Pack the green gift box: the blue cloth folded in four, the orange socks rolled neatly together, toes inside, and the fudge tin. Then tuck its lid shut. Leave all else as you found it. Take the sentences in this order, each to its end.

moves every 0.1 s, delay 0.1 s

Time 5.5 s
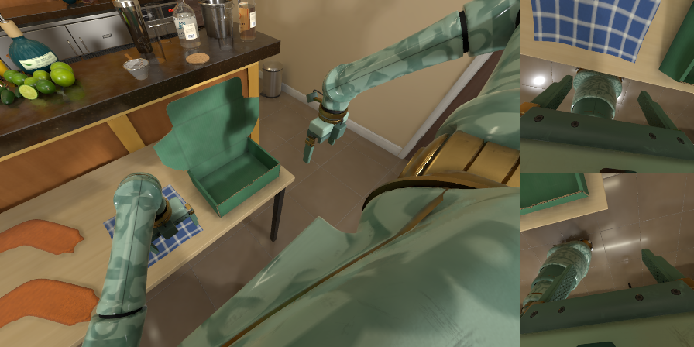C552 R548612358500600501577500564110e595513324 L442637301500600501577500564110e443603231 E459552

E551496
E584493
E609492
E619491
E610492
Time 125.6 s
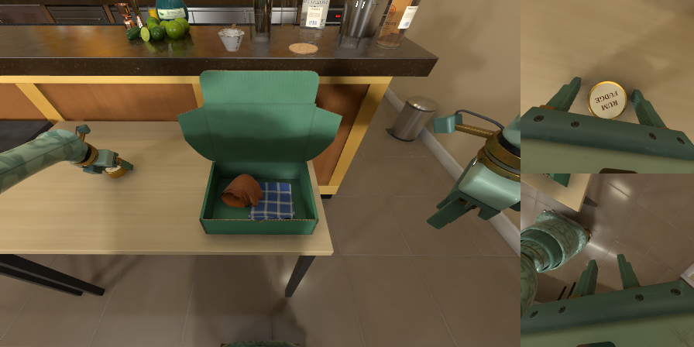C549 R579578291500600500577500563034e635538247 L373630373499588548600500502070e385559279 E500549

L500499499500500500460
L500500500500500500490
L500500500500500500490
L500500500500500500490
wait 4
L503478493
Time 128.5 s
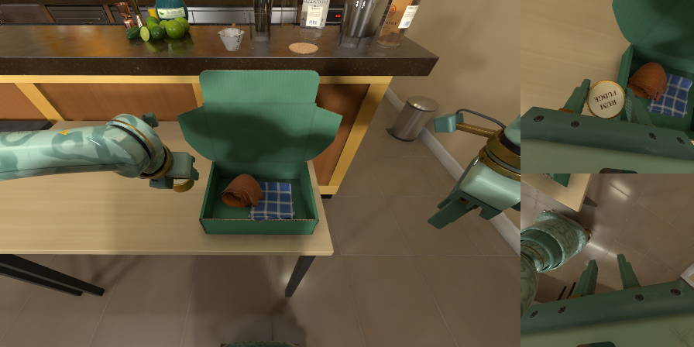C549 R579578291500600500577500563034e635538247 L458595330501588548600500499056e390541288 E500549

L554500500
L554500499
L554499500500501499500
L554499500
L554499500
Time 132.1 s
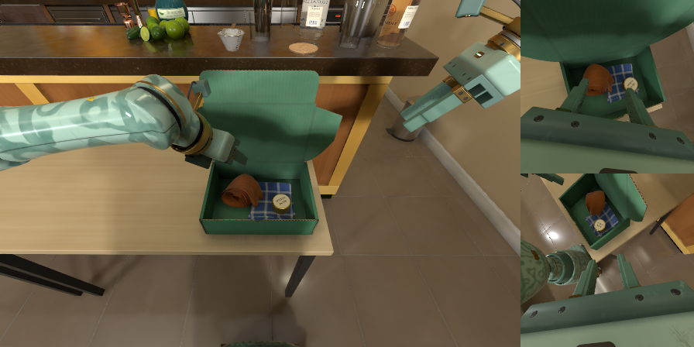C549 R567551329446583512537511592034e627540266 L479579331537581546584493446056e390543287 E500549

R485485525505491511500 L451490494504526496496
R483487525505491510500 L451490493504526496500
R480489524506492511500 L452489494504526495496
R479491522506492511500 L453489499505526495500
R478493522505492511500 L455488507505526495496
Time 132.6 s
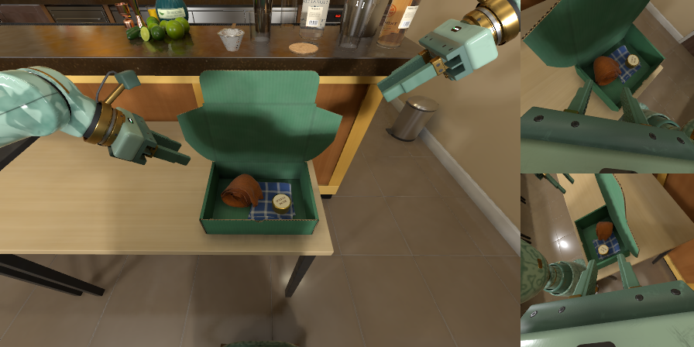C549 R557545342428569509519508598034e618543278 L454573329562573529549493413048e370545262 E500549

R477494522505492511500 L464490521504527495500
R477495522505492510500 L477492535504526495496
R477496522505492510500 L489494544504526495500
R477495521505492510500 L497496547504524495495
R478496520504495506500 L501497548502514497500
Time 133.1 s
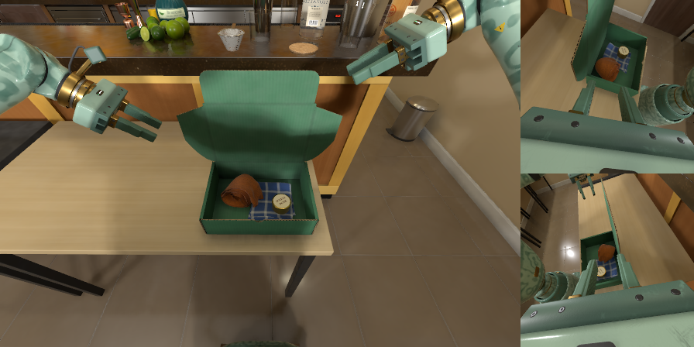C549 R545542354416554501503501600034e604545289 L442569347576565501503499400035e381548278 E500549

R480496519 L502497547501505499500
R488497512 L502499529e532497527
R496498503500501500500
R500499499 L501500500
hold
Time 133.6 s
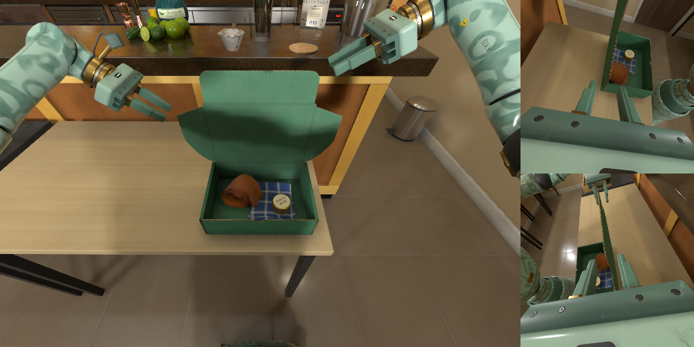C549 R539542360415552501501500600034e597543294 L442568361577564499498500400035e395546290 E500549

hold
hold
hold
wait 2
R488507499 L512509500e504511502
R475515499 L523518499e507519502
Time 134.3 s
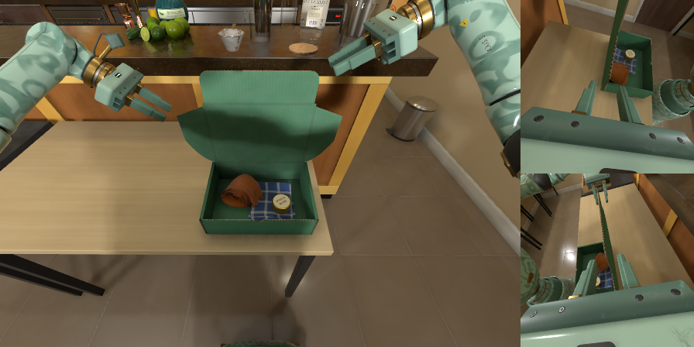C549 R539542360415552501502500600034e597544294 L443568361577564499499500400035e395548290 E500549

R470519500 L527522499e506518501
R472515499 L524520499
R483509498 L515512499
L506503499
hold
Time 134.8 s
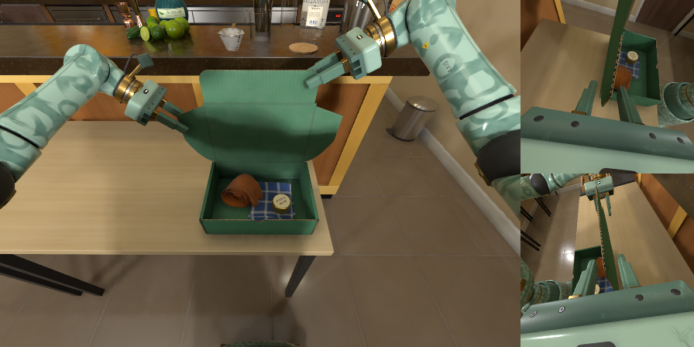C549 R527549359415552501501500600034e593549295 L454577360577564499498500400035e398554291 E500549

R500499499500500500466 L499500499500500500465
hold
hold
hold
hold
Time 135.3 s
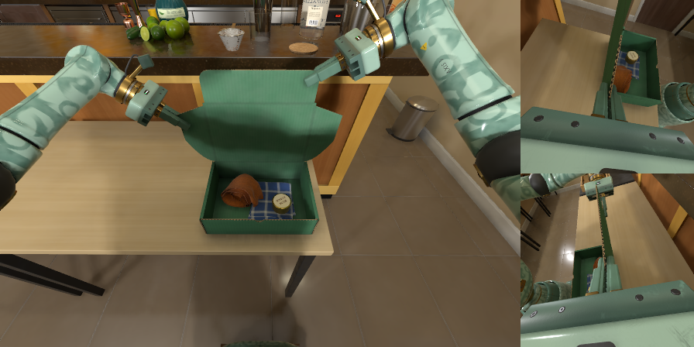C549 R526549359415552501502500600002e593549295 L454578360577564499498500400002e398554291 E500549

hold
R501499498503500500500
R500500494513500500500
R500501488524499500500
R500503485530499500500 L501499499
R500504485531499500500
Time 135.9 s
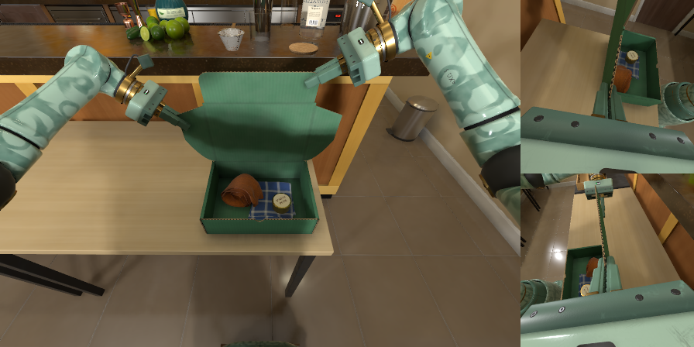C549 R526550356415551514502477597002e600558289 L454578360577564499498501400002e398554291 E500549

R499506486531499500500
R499508487531498500500
R499509488532498500500
R499510489532498500500
R498511490531499500500
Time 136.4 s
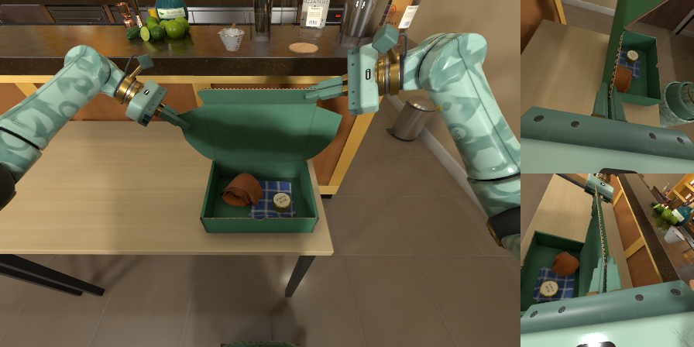C549 R527553350416536540502427569002e605576276 L454578360577564499498501400002e398554291 E500549

R498511491531498500500
R498512493532498500500
R498513495532498500500
R498513496531498500500
R497513497531498500500
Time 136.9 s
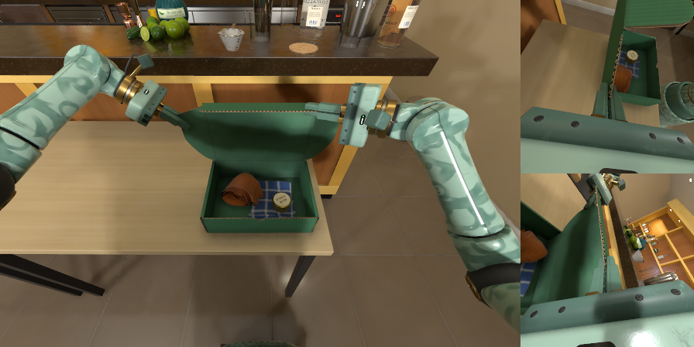C549 R527560347416510554500402518002e598596262 L454577360577564499498501400002e398554291 E500549

R497512499532498500500
R498512501532498500500e461525485
R498512503532499500500e458520491
R498512504531499501500e458515497
R498510505528500501500e455510503
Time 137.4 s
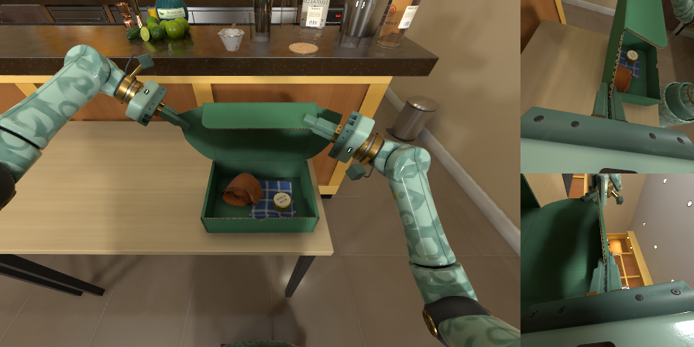C549 R527567348415481550499407462002e579608255 L454577361577564499499501400002e398554291 E500549

R500505506525501500500e435505511
R500504506522501500500e414495519
R498504504513501502500e434491515
R497501501502502502500e469495504
R499493496487502502500
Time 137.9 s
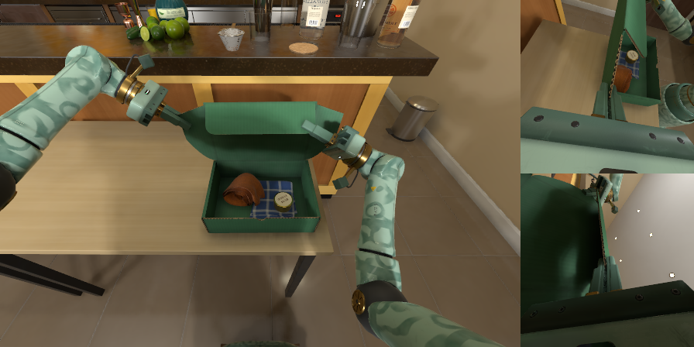C549 R527571350414467540499424435002e552607261 L454578361577564499499500400002e398554291 E500549

R500487492474501501500
R499484492467501501500e512505492
R499484493466501501500e518501501
R499484496466500501500e525497510
R500483498466500500500e532491518
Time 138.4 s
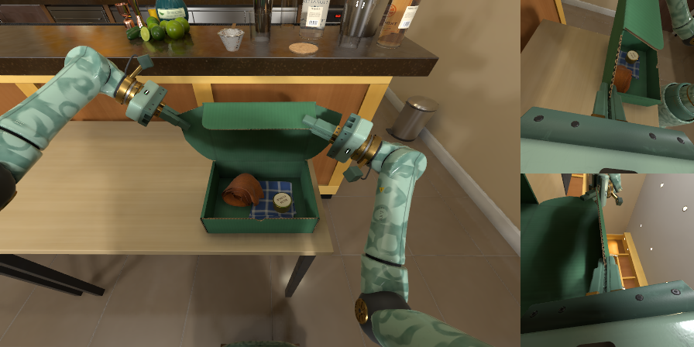C549 R526565347416491553500402482002e560608259 L454578360577564499499500400002e398554291 E500549

R500483500466500500500e535483526
R500485501467500500528e535479528
R500491501480500500500
R500496500493500500500
hold
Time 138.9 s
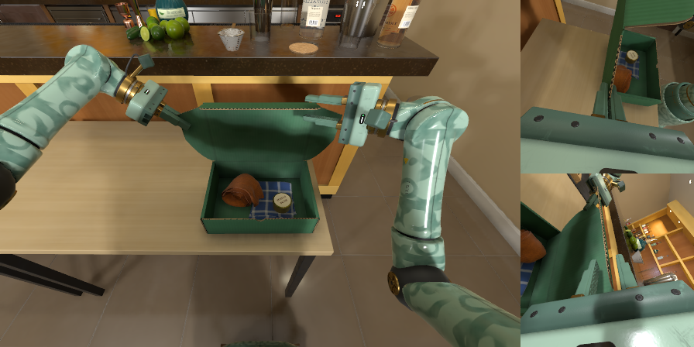C549 R527558347416517551500405532030e574601269 L454578360576564499498500400002e398554291 E500549

hold
hold
R503499497
R519496489
R536494483498500500503
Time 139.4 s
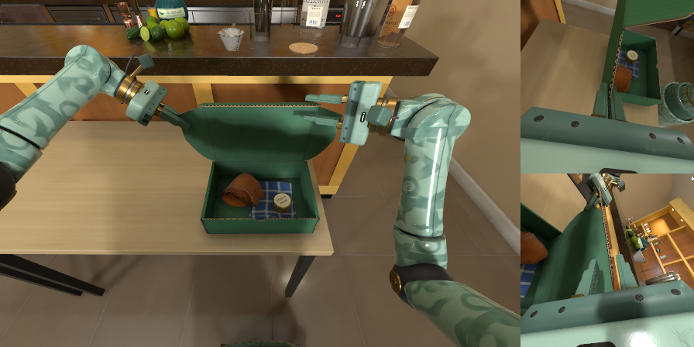C549 R528558346416517551501405532030e577601268 L454578360576564499498500400002e398554291 E500549

R539497491486500499500e544484500
R533501504472501497500e548468513
R526503515465502496500e544457522
R522504520465503496500e535453525
R521505522465503495500e526451526
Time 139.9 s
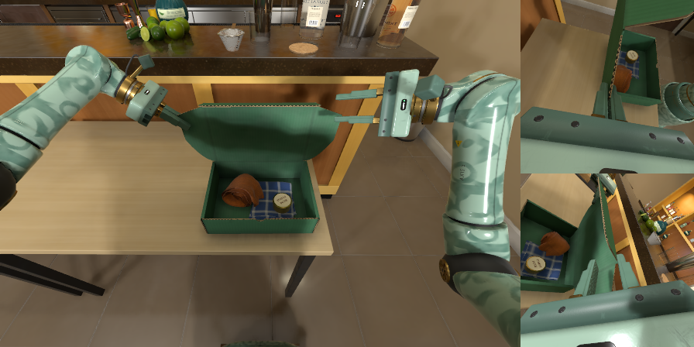C549 R545558347417538541499425566033e599585275 L454578360576564499498500400002e398554291 E500549

R521506521465503495500e516450526
R520509520466504496500
R517515517467504496503
R513524513468503496500
R508529509473503497500
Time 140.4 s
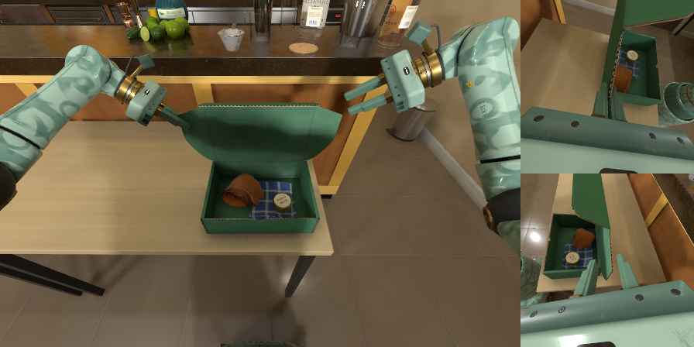C549 R554564357422561513500480598036e601562287 L454578360576564499498500400002e398554291 E500549

R496527505484502498500
R484522501
R478519499
R479517499500500499464
R487510500
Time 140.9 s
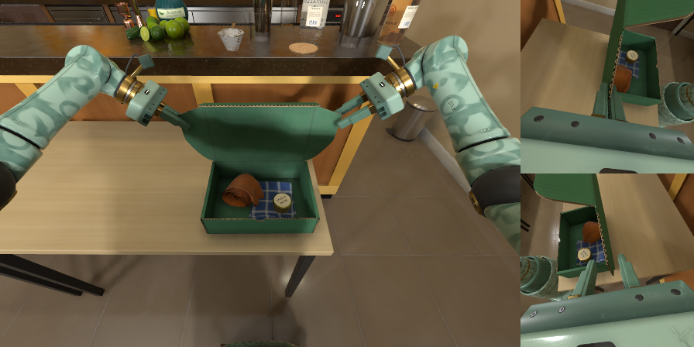C549 R549577359423564501501500600036e596564290 L454578360576564499498500400002e398554291 E500549

hold
hold
hold
hold
R499500493502511500500 L500499494501489500500
R498501487503522501500 L500499488502478500500
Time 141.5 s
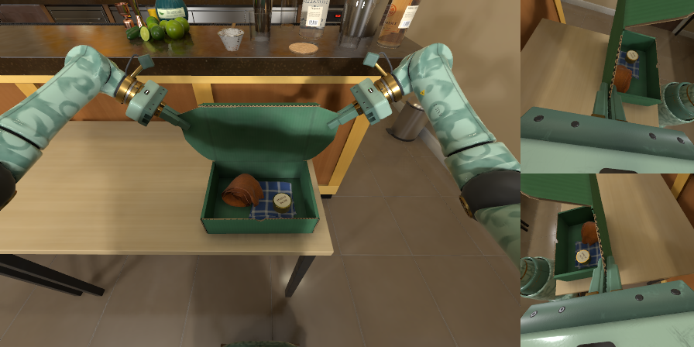C549 R547578359424565502503500600002e597567287 L454578360576564500500500400002e395555288 E500549

R497501482504526501500e526535463 L501499483503473500500
R496501483503526501500 L502499485503473499500
R495502485503525501500 L504500486503474499500
R494502486503526502500 L505500486503474499500
R493502486503525502500 L506500486502474499500
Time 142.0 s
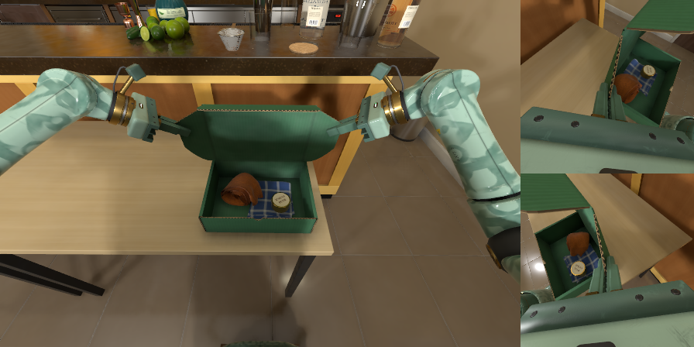C549 R545579351436561545554494584002e608581270 L456578352566561544551506414002e377557270 E500549

R492503487503525502500e500517481 L507501487502474498500
R492503488503525502500e493518487 L508502488502475498500
R491503489502525502500e487518493 L509502489502476498500
R490503490502524502500e481519497 L510502491502476497500
R490503491503524503500e473521500 L510501493502475497500
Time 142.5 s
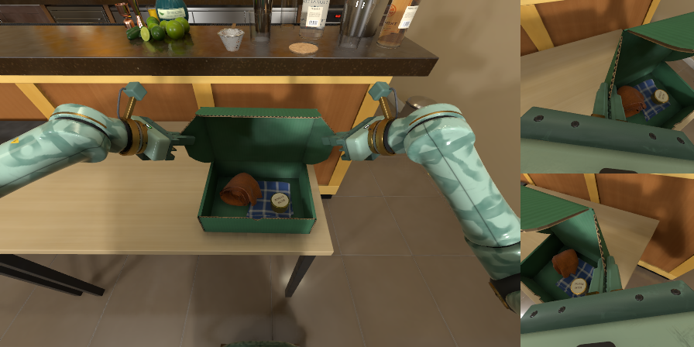C549 R541580345459556572585494553002e604591263 L459579346543556571583507445002e377561268 E500549

R489503493503524503500 L511501494502475496500
R489503494503525503500 L511502494502475496500
R489503496503525504500 L511502495502476495500
R489503496504524504500 L511502496503476495500
R491505493507520504500 L510504493506479495500
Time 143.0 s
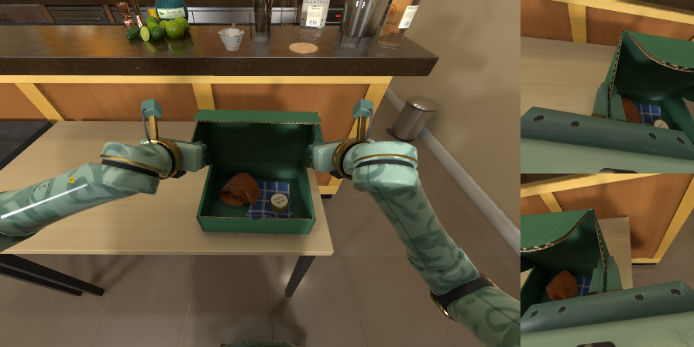C549 R536581342494551586600499508002e580603264 L464580342509550586599502489002e395576279 E500549

R494508489511515503500 L507507489511485496500
R498514483518508502500e524505476 L504513483518493498500e504519487
R500520478523502500500e547498470 L501517478523499500500e488510480
R502525477525498499500e550494469 L499521477526502502500e484507479
R502527479526498498500e538494472 L499523478526502502500e490509481
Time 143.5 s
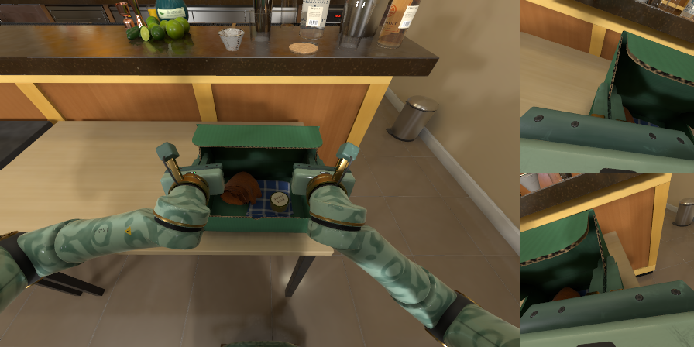C549 R534587334508522597599504491002e591605251 L467587334495522597600496506002e397585273 E500549

R502530482526498498500e525496477 L499526481526502502500e497512484
R501528485524498498500e512499483 L499525484524502501500e503513487
R500519490515499498500 L500516490516501501500
R500509496
R500503499
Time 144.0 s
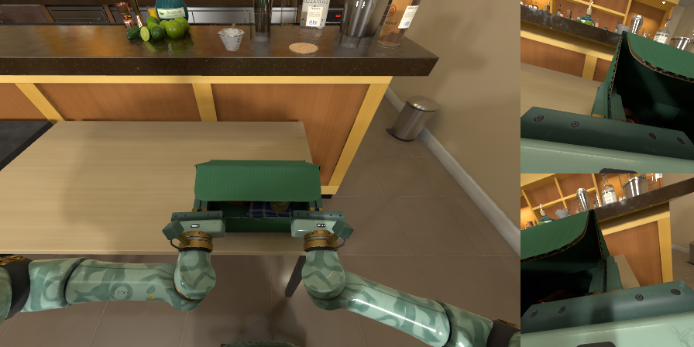C549 R534599326505483598600504496002e598604244 L466599327498484599600497501002e397590267 E500549

hold
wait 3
L500499499
hold
R500502499499500499526
hold
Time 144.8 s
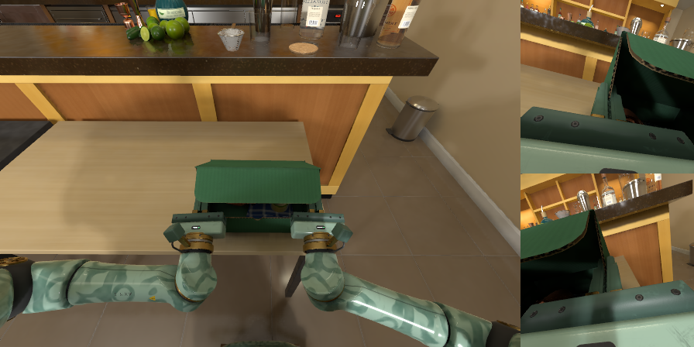C549 R534599326504484599600504496011e598604244 L466598327498484599600497501002e397590267 E500549

R500501500
L500499500
R500500497
R500500484
R500499472
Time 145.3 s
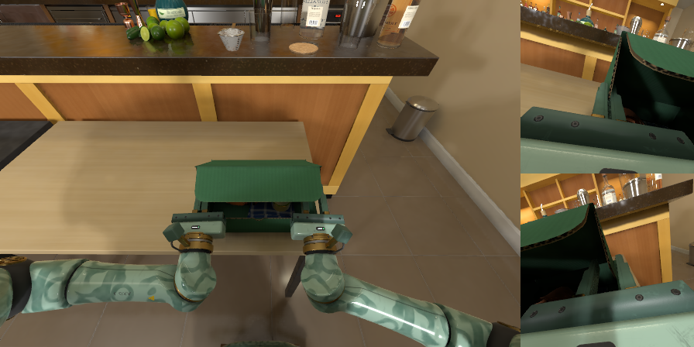C549 R534599323504484599600503496028e598604242 L466598327499485599600497501002e397590267 E500549

R501499467
R504499470e508498484
R512499479
R521498489
R532497498
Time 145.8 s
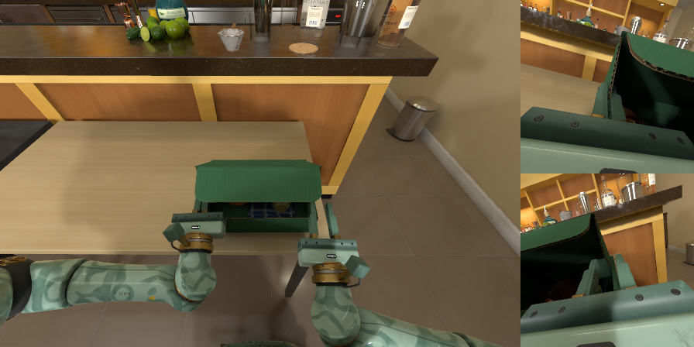C549 R538599310504484599600503496028e605602233 L466598327499485599600497501002e397590267 E500549

R540495505499499499500
R543492512492493492500e551450504
R540487518486488486500e557430511
R534481522483485483500
R526475523482485482500
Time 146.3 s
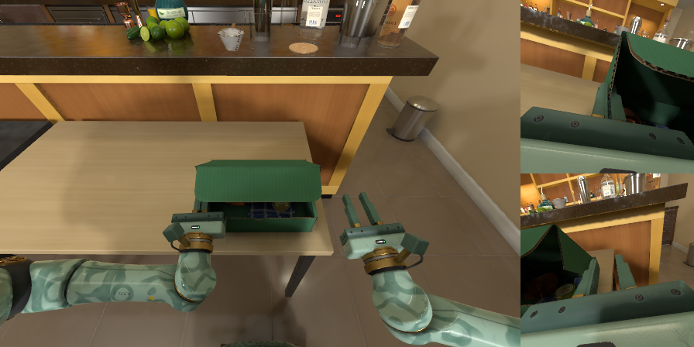C549 R559593318488502599598487513028e630572235 L466598327499485599600497501002e397590267 E500549

R517471523482485482500
R511467523483486483505
R503468518485488485500
R498470514486489487500
R494472513487489488504
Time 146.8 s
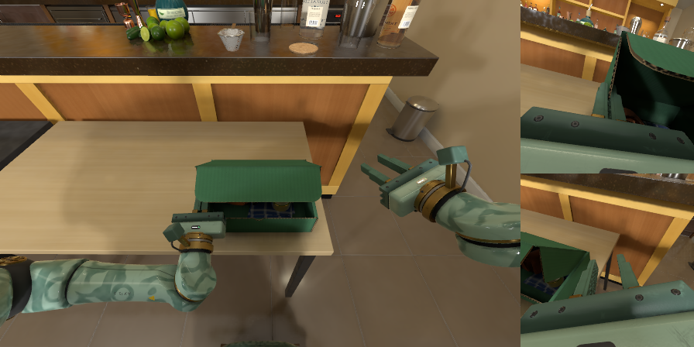C549 R564577329471537588585468541033e637547237 L466598327499485599600497501002e397590267 E500549

R488474513487489488500
R481476511486488487500
R471481507485486486505
R460488501483485484500
R452496494482484482505e463493570
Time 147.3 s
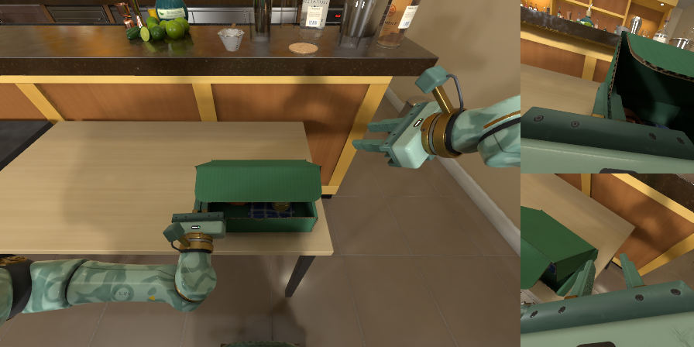C549 R551565334465565567564464568042e629549260 L466598327499485599600497501002e397590267 E500549

R450503490482485482500
R451507487482485482504
R453509487482485482500
R454508487482485482505
R453507487482485482500
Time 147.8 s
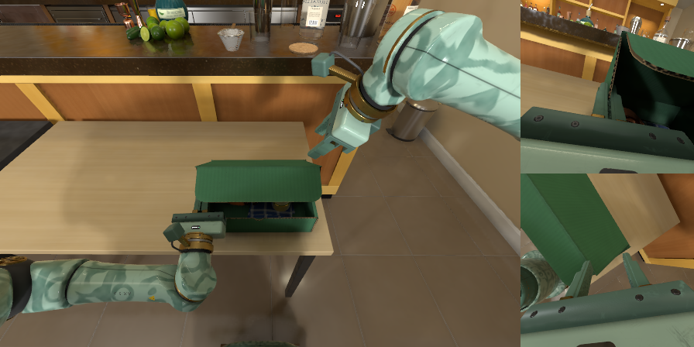C549 R525569328477592531530477592056e604538290 L466598327499485599600497501002e397590267 E500549

R453506487483485483505
R454506487483485483500
R453506488486488486504
R452506491492493492500
R451508494496497497505
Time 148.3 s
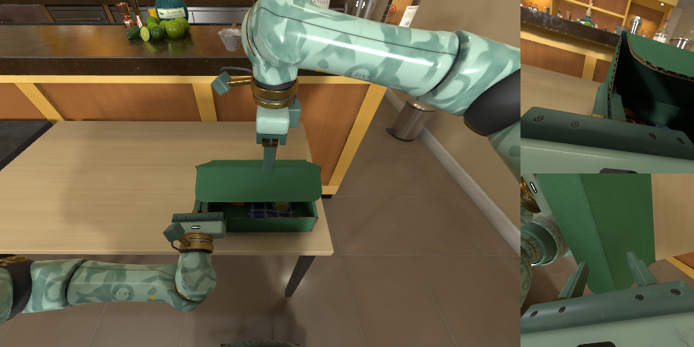C549 R500572322499600501504499600065e569527302 L466599327499485599600497501002e397590267 E500549

R451510496e451507502
R461518497e463516501
R480529498501500501500e484525501
R496530502499500501503
R501520505496500501500
